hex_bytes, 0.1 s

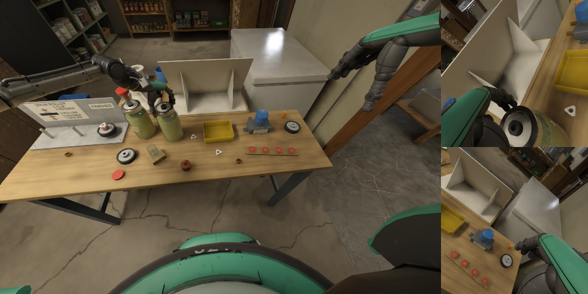R 278 176 286, 0 100 0, -10 0 100, 96, tips 15 -12 123, 21 106 124, 4 106 125, -13 107 122, -28 104 102. L -225 384 478, 0 100 -1, -50 0 -87, 82, tips 15 2 124, 24 -95 125, 6 -95 125, -10 -40 62, -21 -39 56. Base. Camera 556, 1 81 59, 100 -1 0

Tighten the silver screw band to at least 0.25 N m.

8008008008008008000008008008008008008008008008008008008008008008008008008007FF7FF619230800800800800800800800800800802802814800800800800800800
